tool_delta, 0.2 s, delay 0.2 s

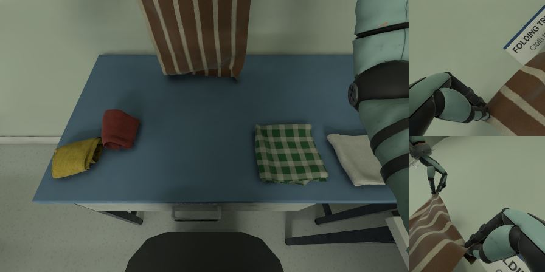R 88 88 528, -58 71 40, -59 -70 40, 0, tips 10 35 104, 18 38 104, 3 41 105. L -179 79 530, 16 75 64, -18 66 -73, 0, tips 13 -34 106, 18 -44 106, 4 -40 105. Base. Head 0 48. Camera 1298, 0 86 52, 100 0 0

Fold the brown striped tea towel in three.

R526472504506507494500t506531482i497482489m501489493 L508538497493502503500t504464480i497525487m500510494 B500500500 E500499
